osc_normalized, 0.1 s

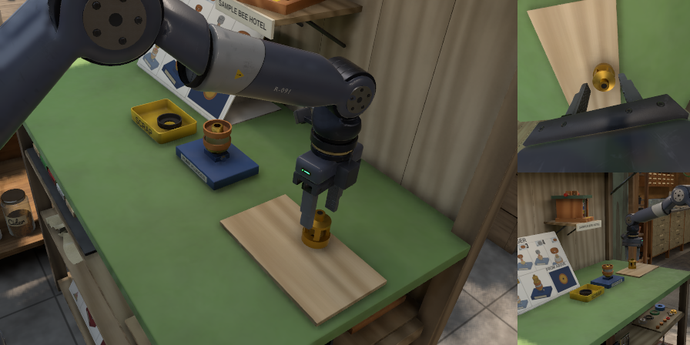R 619 -237 931, 0 0 -100, 100 -9 0, 55. Base. Camera 63 -524 1436, 65 49 -58, 64 -77 7

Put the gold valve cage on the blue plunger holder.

[-0.001, -0.001, -0.050, 0.000, 0.000, 0.000, 0.01, 0.000, 0.000, 0.000]
